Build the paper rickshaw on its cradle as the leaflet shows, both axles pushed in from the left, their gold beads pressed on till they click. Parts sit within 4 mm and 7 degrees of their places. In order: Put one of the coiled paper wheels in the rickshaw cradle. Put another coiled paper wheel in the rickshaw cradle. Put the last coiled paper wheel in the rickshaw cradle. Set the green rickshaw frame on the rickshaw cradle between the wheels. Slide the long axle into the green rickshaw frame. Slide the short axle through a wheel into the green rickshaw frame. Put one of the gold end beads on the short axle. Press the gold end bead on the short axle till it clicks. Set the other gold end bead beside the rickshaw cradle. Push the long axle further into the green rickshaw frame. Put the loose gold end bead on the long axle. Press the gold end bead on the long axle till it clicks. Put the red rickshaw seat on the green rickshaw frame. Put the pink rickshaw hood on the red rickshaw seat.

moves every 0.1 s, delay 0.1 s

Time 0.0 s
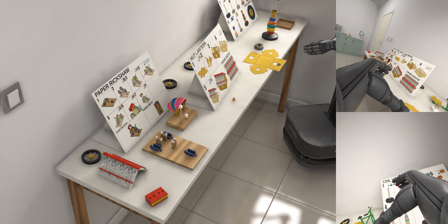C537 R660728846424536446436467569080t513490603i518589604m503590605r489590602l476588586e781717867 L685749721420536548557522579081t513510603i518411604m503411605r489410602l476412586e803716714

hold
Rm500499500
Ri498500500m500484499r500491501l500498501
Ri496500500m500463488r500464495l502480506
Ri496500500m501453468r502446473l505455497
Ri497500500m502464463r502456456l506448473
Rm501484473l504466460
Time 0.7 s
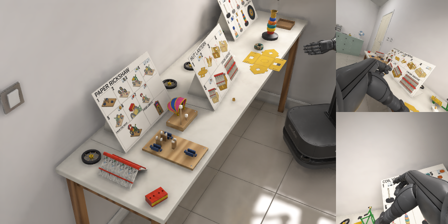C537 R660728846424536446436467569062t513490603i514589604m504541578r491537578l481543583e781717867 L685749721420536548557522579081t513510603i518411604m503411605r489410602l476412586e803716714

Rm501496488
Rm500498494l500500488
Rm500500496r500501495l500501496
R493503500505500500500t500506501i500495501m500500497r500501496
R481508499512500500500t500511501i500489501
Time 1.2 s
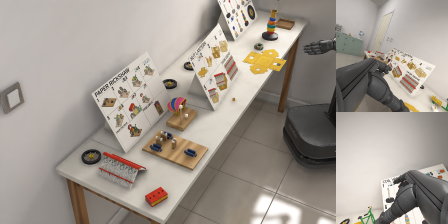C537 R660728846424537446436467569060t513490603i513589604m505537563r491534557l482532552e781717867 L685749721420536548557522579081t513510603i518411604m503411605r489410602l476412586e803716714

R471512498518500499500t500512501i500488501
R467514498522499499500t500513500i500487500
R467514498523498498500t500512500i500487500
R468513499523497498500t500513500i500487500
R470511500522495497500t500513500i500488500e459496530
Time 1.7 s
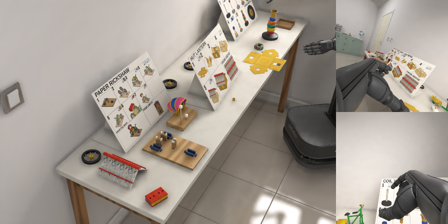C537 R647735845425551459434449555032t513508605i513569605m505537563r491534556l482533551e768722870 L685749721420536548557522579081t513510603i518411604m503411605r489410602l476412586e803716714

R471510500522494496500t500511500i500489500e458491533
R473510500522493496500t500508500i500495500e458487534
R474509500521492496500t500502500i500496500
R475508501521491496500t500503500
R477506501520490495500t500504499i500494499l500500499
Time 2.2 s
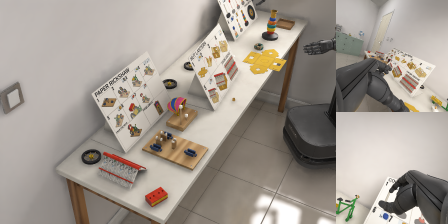C537 R634740845431567472427437528014t513521605i513557605m505537562r491534556l482533551e749719883 L685749721420536548557522579081t513510603i518411604m503411605r489410602l476412586e803716714

R478505501520488495500t501516495i502484495m500500498r500500498l501500498
R480504502519488495500t500504499i500497499m500500499r501500500l501500500
R481503503518487496500t500497501i499505501m500500501r500500501
R483502503518486496500m500500501r500500501l500500501
R484501503517485496500
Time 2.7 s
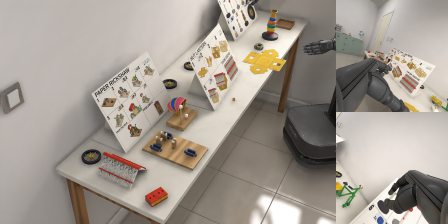C537 R624743846440578482421438494006t513526604i513553604m505537562r492534556l483533550e732708894 L685749721420536548557522579081t513510603i518411604m503411605r489410602l476412586e803716714

R485500504517485496500
R486499505516484496500
R488498505516483496500
R489497505515483497500
R490497505515483498500
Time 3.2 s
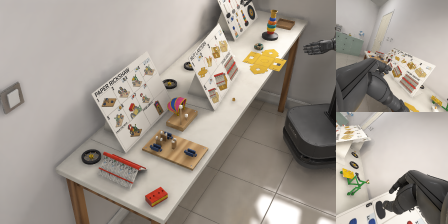C537 R617744848448585490424449459011t513523604i513555605m505537562r492534556l482533550e717694900 L685749721420536548557522579081t513510603i518411604m503411605r489410602l476412586e803716714

R491496505514482498500
R492495506514482498500
R493495507514482499500
R493495508514482500500
R494494507513481500500
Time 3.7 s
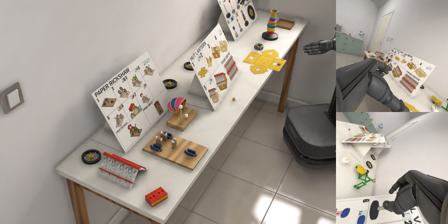C537 R613742850451587495440462430011t513523604i513555605m505537562r492534556l482533550e705678901 L685749721420536548557522579081t513510603i518411604m503411605r489410602l476412586e803716714

R495493507513481500500
R496493508513481501500
R496493509513481501500
R497493508513481502500
R497492508512481503500
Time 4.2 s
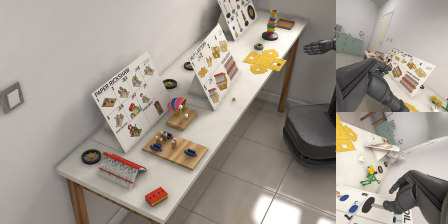C537 R610740854450587498465478409011t513523604i513555605m505537562r492534556l482533550e696666898 L685749721420536548557522579081t513510603i518411604m503411605r489410602l476412586e803716714

R498492508512480503500
R498492509511480504500
R498491509511481505500
R499491509511481505500
R499493507509485504500
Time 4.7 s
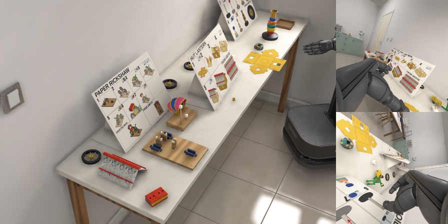C537 R608736859445583497496494400011t513523604i513555605m505537562r492534556l482533550e693661896 L685749721420536548557522579081t513510603i518411604m503411605r489410602l476412586e803716714

R500496504
hold
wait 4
R502498498
hold
R502498499
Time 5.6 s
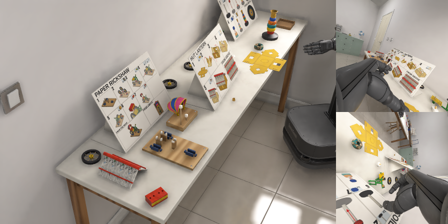C537 R608735860443582497506500400011t513523604i513555605m505537562r492534556l482533550e692660895 L685749721420536548557522579081t513510603i518411604m503411605r489410602l476412586e803716714

hold
hold
hold
B502502500
B506506500
B512512500
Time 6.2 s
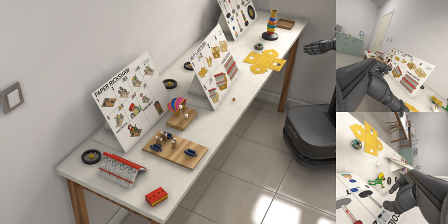C537 R608735860443582496506500400011t513523604i513555605m505537562r492534556l482533550e692660895 L685749721420536548557523579081t513510603i518411604m503411605r489410602l476412586e803716714

B518519500
B523525500
B528531500
B533536500
B537539500
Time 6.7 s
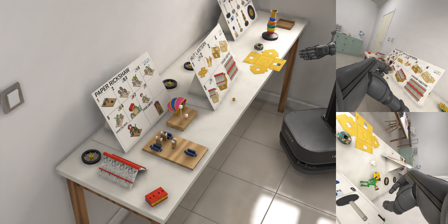C537 R596734842443582496506500400011t513523604i513555605m505537562r492534556l482533550e680660877 L673749703420536548557522579081t513510603i518411604m503411605r489410602l476412586e791716696

B541543500
B543546500
B545548500
B547550501
B548551501
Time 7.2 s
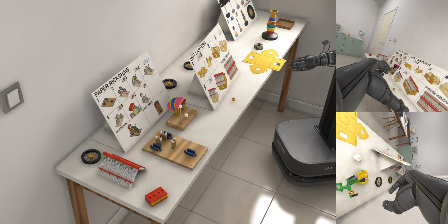C537 R578735816443582496506500400011t513523604i513555605m505537562r492534556l482533550e664660855 L655749678420536548557522579081t513510603i518411604m503411605r489410602l476412586e776716673

B547550500
B545548500
B544547500
B542544500
B538541500
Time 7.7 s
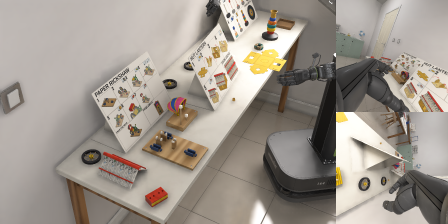C537 R555735783443582497506500400011t513523604i513555605m505537562r492534556l482533550e639660818 L632749644420536548557522579081t513510603i518411604m503411605r489410602l476412586e751716637

B534537500
B530532500
B526527500
B520521500
B514515500
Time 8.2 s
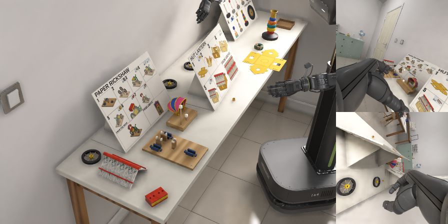C537 R543735764443582497506500400011t513523604i513555605m505537562r492534556l482533550e628660802 L620750626420536548557522579081t513510603i518411604m503411605r489410602l476412586e740716620

B508509500
hold
hold
hold
hold
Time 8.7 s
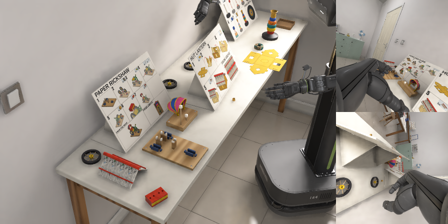C537 R541734761443582496506500400011t513523604i513555605m505537562r492534556l482533550e625660797 L618749623420536548557522579081t513510603i518411604m503411605r489410602l476412586e736716615

hold
hold
hold
hold
hold
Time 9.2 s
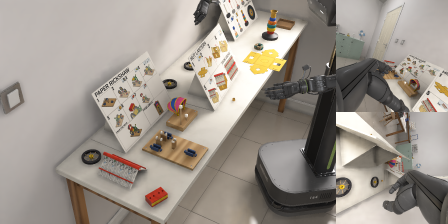C537 R540735761443582496506500400011t513523604i513555605m505537562r492534556l482533550e625660797 L618749623420536548557522579081t513510603i518411604m503411605r489410602l476412586e736716616

R501501500 L501502500
R501507499e499508499 L501508499e499508501
R501514499e500516500 L501515499e500516501
R501522499e500523500 L501522499e500523500
R501527499e499527499 L501527499e498525496
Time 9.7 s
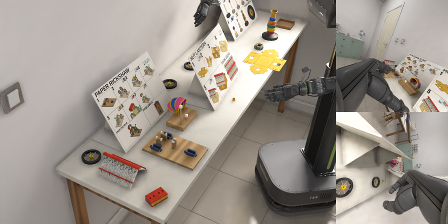C537 R540738761443582496506500400011t513523604i513555605m505537562r492534556l482533550e624663797 L618753623420536548557522579081t513510603i518411604m503411605r489410602l476412586e736718615

R501530499e498529498 L501530500e497525494
R501527499e499527499 L501528500e498525496
R501524500e500525500 L501525499e499525499
R501522500e500524500 L501524499e500525501
R501523500e500524500 L501524499e500525501
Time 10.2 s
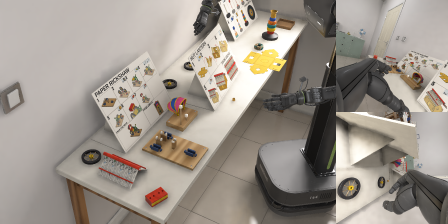C537 R540752761443582496506500400011t513523604i513555605m505537562r492534556l482533550e624677796 L618767623420536548557522579081t513510603i518411604m503411605r489410602l476412586e735732614

R501524499e499525499 L501525500e500525501
R501523499e500524500 L501524499e500525501
R501524499e500525500 L501524499e500525500
R501524499e500525500 L501524499e500525500
R501523500e500525500 L501524500e500525501
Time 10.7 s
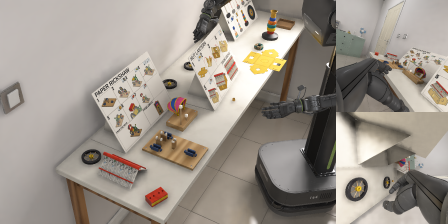C537 R540763761443582496506500400011t513523604i513555605m505537562r492534556l482533550e624686796 L618777623420536548557522579081t513510603i518411604m503411605r489410602l476412586e735741614

R501519500e501522501 L501520500e502525505
R501512500e501516501 L501513500e503521508
Le503512506
hold
hold
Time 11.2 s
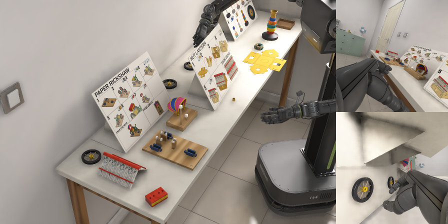C537 R540769761443582496506500400011t513523604i513555605m505537562r492534556l482533550e624695797 L618784623420536548557522579081t513510603i518411604m503411605r489410602l476412586e736751616

L501501499
R501500499
hold
R502504500
R502515501498501499500
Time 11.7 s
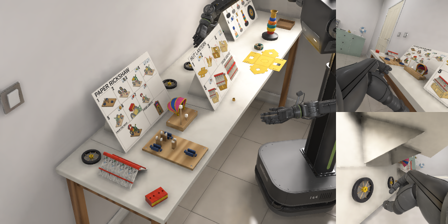C537 R540770761443582496506500400011t513523604i513555605m505537562r492534556l482533550e624695797 L618784623420536548557522579081t513510603i518411604m503411605r489410602l476412586e736751615

R501527503497501498500
R500536503
R499537502501500501500
R498531501502500502500
R498521501503500502500
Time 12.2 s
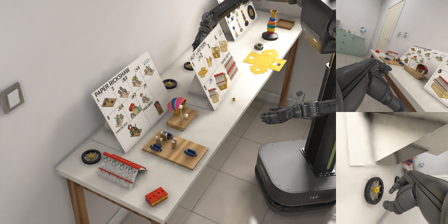C537 R540783762444583495506498400011t513523604i513555605m505537562r492534556l482533550e622703793 L618784623420536548557522579081t513510603i518411604m503411605r489410602l476412586e736751615

R499511500
R500503499501500501500
hold
R501499499
hold
R499502500
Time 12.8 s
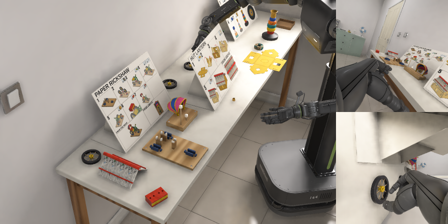C537 R539787763443582497506500400011t513523604i513555605m505537562r492534556l482533550e621707791 L618784623420536548557522579081t513510603i518411604m503411605r489410602l476412586e736751615

R495509501
R492516501
R491521500
R492520500
R494517499
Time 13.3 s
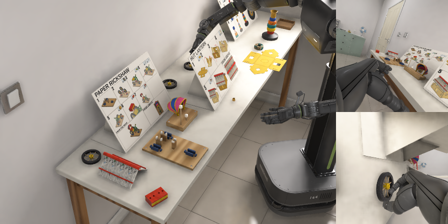C537 R536793763443582496506500400011t513523604i513555605m505537562r492534556l482533550e618713785 L618784623420536548557522579081t513510603i518411604m503411605r489410602l476412586e736751615

R497512499
hold
hold
hold
Rt500502500i500499500
Rt500505500i500496500
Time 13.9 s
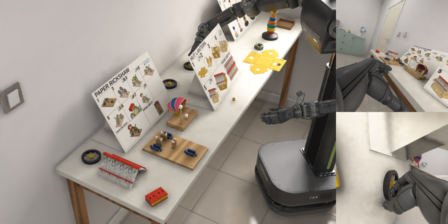C537 R535797763443582497506500400010t513523604i513555605m505537562r492534556l482533550e616719779 L618784623420536548557522579081t513510603i518411604m503411605r489410602l476412586e736751615

hold
Rt499505500i500496500
Rt499504500i500496500
Rt500504500i501496500
Rt500505500i500496500
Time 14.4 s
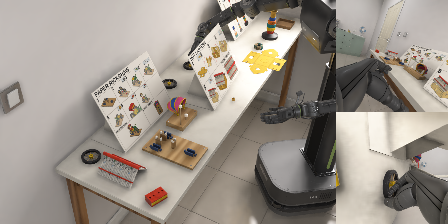C537 R535797763443582497506500400001t512529605i513550605m505537562r492534556l482533550e616719779 L618784623420536548557522579081t513510603i518411604m503411605r489410602l476412586e736751615

Rt500501500i500499500
Rt501506498i501494498m500500499r500500499l500500499
Rt501511496i502489496m500500497r500500497l500500498
Rt501513495i502487495l501500498
Rt501513495m500500497l501500498
R501499500t501513495i502487495m500500497r500500498l501500498
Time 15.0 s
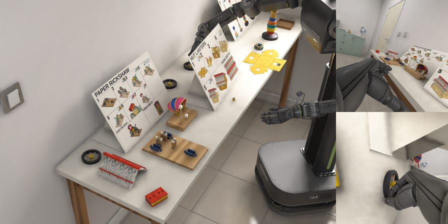C537 R535797763443582497506500400000t512531604i513549605m505537560r492534553l482533548e616719779 L618784623420536548557522579081t513510603i518411604m503411605r489410602l476412586e736751615

Rr500500498
Rm500500497r500500498l500500498
hold
Rm500500498r500500498l500500498
Rm500500498r500500498
hold
Rm500500498r500501498l500501499
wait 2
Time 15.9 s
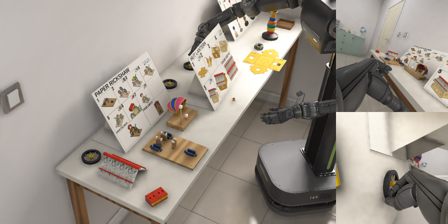C537 R535797763443582497506500400000t512531604i513549605m505537554r492534548l482533544e616719779 L618784623420536548557522579081t513510603i518411604m503411605r489410602l476412586e736751615

R501497499 L491498499500508498500
R501493499m500501499r499501499l500501499 L482496499500515495500
R501485499 L476493496499521494500e477509486
R501476500500502501500 L477490495499522493500e473504473
R503462500500506504500 L479486492498522494500e470495456
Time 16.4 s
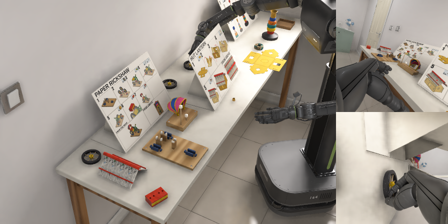C537 R535794763443582497505500400000t512532604i513549605m505538553r491535547l482535543e617717781 L611783623432541561572519567081t513510603i518411604m503410605r489410602l476412586e731753613

R506451499499510507500 L482484489497522494500e468488451
R508441496498512508500 L484480487497522495500e468484452
R509437495498510507500 L486475486496522495500e468483456
R509436494 L488470487495522495500
R510437496499501501500 L489464488493521496500
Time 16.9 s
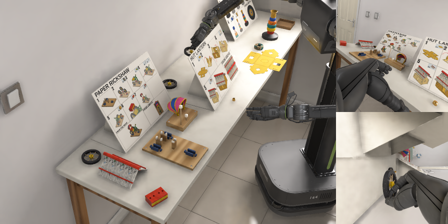C537 R537768762435576506490499400000t512532604i513549605m505538552r491535547l482535543e627695799 L604773618464550579593513534081t513510603i518411604m503410605r489410602l476412586e715747589

R511436498500497498500 L489458494491521497500
R512436501500495496500t503513496r500501500e519470512 L490455499490520497500
R513436503500493495500e518480511 L492458505491516498500
R513437505501493495500e516490510 L494466508492511499500
R512438507501493495500e512492507 L497479507495506499500
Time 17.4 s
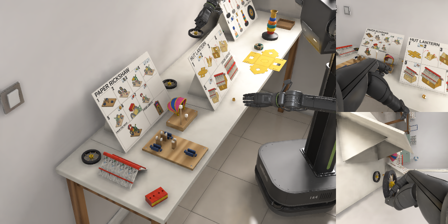C537 R542739762438578501497499400000t512532604i513549605m505538552r491536547l482535543e636682805 L600755618489562578599511505081t513510603i518411604m503410605r489410602l476412586e702735575

R512442507501493495500
R510452506501494495500
R508464504501495496500
R504479502
R502491501
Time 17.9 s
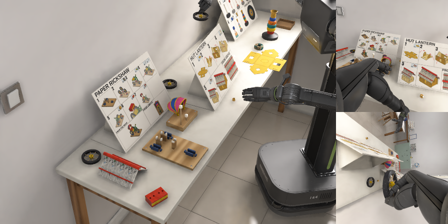C537 R546720764442582497505500400000t512532604i513549605m505538552r491536547l482535543e639680807 L599753618491563577599511502081t513510603i518411604m503410605r489410602l476412586e700734574

hold
hold
L501499500
hold
hold
R501499500 L502499500
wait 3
B500502498
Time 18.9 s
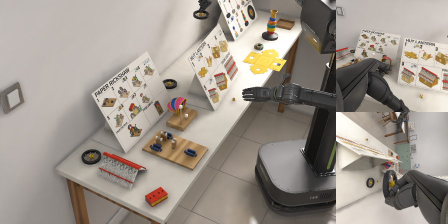C537 R546719764443582497506500400000t512532604i513549605m505538552r491536547l482535543e639679807 L600753619491563577599511503081t513510603i518411604m503410605r489410602l476412586e700734574

B501506493
B503513486
B505520479
B507527471
B508534464
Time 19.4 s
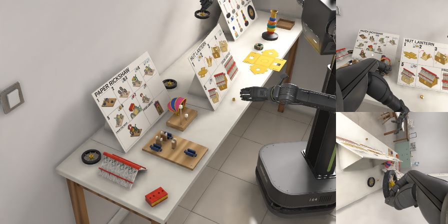C537 R549719766443582500500500400000t512532604i513549605m505538552r491536547l482535543e645679802 L595753617495563577599511497081t513510603i518411604m503410605r489410602l476412586e692734565

B510540458
B512545452
B513549447
B514554442
B516558437
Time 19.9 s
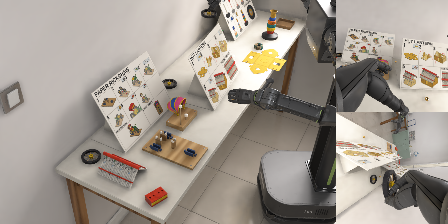C537 R562719767444582510482500402000t512532604i513549605m505538552r491536547l482535543e664679784 L580753613509563577597511480081t513510603i518411604m503410605r489410602l476412586e664734543

B517561433
B518564430
B519566428
B519568427
B519568427
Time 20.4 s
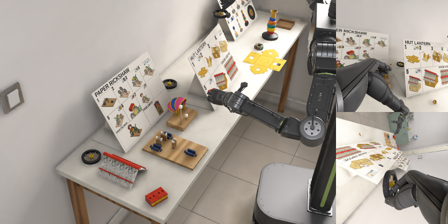C537 R580719766448582525457500410000t512532604i513549605m505538552r491536547l482535543e683679755 L557753612529563572588511455081t513510603i518411604m503410605r489410602l476412586e619734523

L501499499 B520568427
B519567427
B518566428
B518563431
B517561435
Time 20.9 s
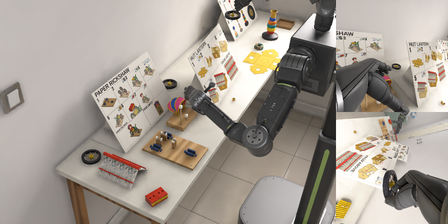C537 R597719759457582538434500425000t512532604i513549605m505538552r491536547l482535543e694679720 L533753617548563561572511432081t513510603i518411604m503410605r489410602l476412586e568734515

B516557438
B515553442
B513549448
B511544454
B509537459
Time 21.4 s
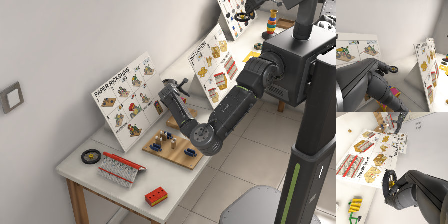C537 R608719751466582546420500440000t512532604i513549605m505538552r491536547l482535543e695679697 L517753626559563550557511419081t513510603i518411604m503410605r489410602l476412586e535734517

B508531465
B506525473
B504519480
B503512487
hold
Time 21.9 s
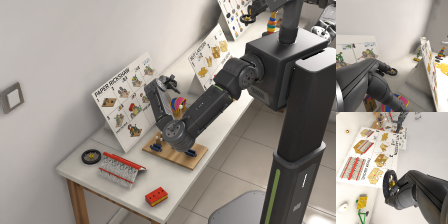C537 R615719745472582550413500451000t512532604i513549605m505538552r491536547l482535543e694679680 L508753633565563542546511412081t513510603i518411604m503410605r489410602l476412586e512734523

hold
Rt503513495
hold
hold
hold
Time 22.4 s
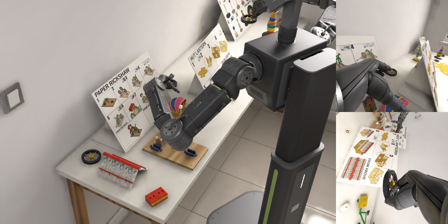C537 R616719745472582550413500451000t513532604i513549605m505538552r491536547l482535543e694679680 L508753633565563542546511412081t513510603i518411604m503410605r489410602l476412586e511734523

R493505488499503504500
R486512476498506508500
R479520464497508513500
R474524456495509516500
R471525451494510518500
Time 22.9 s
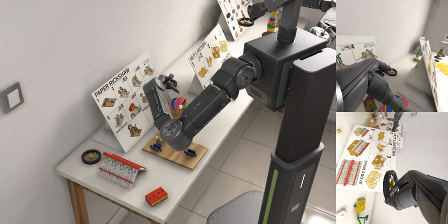C537 R610724737467580550410490458000t513532604i513549605m505538552r491536547l482535543e700683677 L508753633565563542546511412081t513510603i518411604m503410605r489410602l476412586e512734523

R470525449494509518500
R471524448493508518500
R471523448492507518500
R471522447491505518500
R471521446491504518500
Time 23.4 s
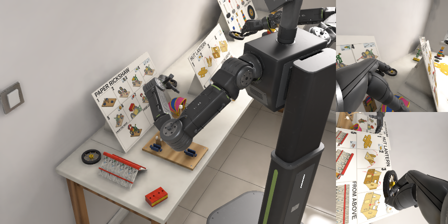C537 R596735714453575547412461473000t513532604i513549605m505538552r491536547l482535543e702688675 L508753633565563542546511412081t513510603i518411604m503410605r489410602l476412586e511734523

R472519445490502517500
R472518445489500516500
R473517445488498515500
R474516445486496514500
R476516444485494512500
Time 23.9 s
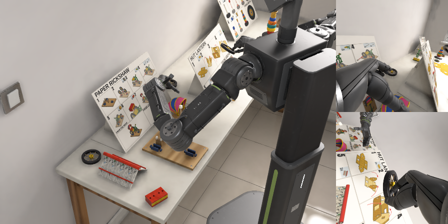C537 R584743692438569537423439483000t513532604i513549605m505538552r491536547l482535543e697695679 L508753633565563542546511412081t513510603i518411604m503410605r489410602l476412586e511734523

R477516444483493510500e471521515
R478516445482492508500e468522514
R480516445481492506500e467523512
R481517444481491503500e467524510
R482518444480491500500e466525508
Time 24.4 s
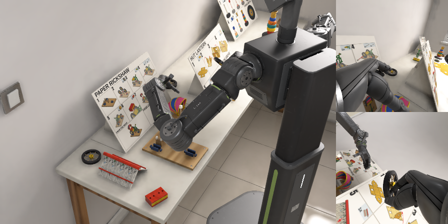C537 R573751666425565512434425494000t513532604i513549605m505538552r491536547l482535543e684705685 L508753633565563542546511412081t513510603i518411604m503410605r489410602l476412586e511734523

R483519444480492498500e464526506
R483519445480494496500e462527503
R483520445480495495500e460528500
R483520444480496494500e458529497
R483519444481498492500e456531493
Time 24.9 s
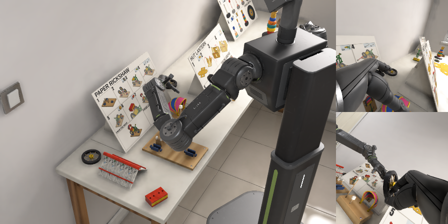C537 R565760640428567483431428511000t513532604i513549605m505538552r491536547l482535543e667717687 L508753633565563542546511412081t513510603i518411604m503410605r489410602l476412586e511734523

R482519444481499491500e455531490
R482518444481500490500e454531485
R481517444482500490500e454531480
R480515444482501489500e454530475
R479514444483502488500t501512496e455529471
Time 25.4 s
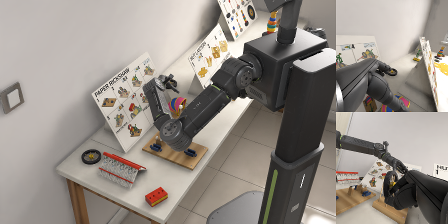C537 R556769611439568459421447531000t513532604i513549605m505538552r491536547l482535543e642735679 L508753633565563542546511412081t513510603i518411604m503410605r489410602l476412586e511734523

R478512444483503488500e456527467
R477510443483503488500e458525463
R476507444483503488500e460522460
R476505444483503487500e463519457
R475504446483503488500e466516456
